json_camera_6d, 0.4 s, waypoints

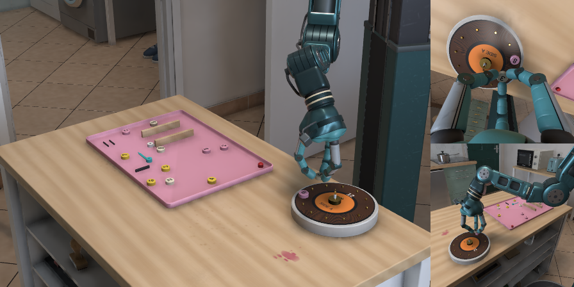R 231 64 1579, 2 89 45, -50 -38 78, 18, tips 0 -17 152, 15 9 152, -16 9 152. Base. Camera 860, -2 -89 -45
{"arm": {"position": [0.231, 0.064, 1.579], "rotation": [-0.868, 0.242, -0.434, -0.496, -0.384, 0.779], "gripper": 0.018, "thumb": [0.000, -0.017, 0.152], "index": [0.015, 0.009, 0.152], "middle": [-0.016, 0.009, 0.152]}, "base": [0.000, 0.000, 0.000]}

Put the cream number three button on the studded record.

{"arm": {"position": [0.300, 0.114, 1.517], "rotation": [-0.796, 0.284, -0.535, -0.605, -0.345, 0.717], "gripper": 0.003, "thumb": [0.000, -0.014, 0.151], "index": [0.011, 0.006, 0.151], "middle": [-0.012, 0.007, 0.151]}, "base": [0.000, 0.000, 0.000]}
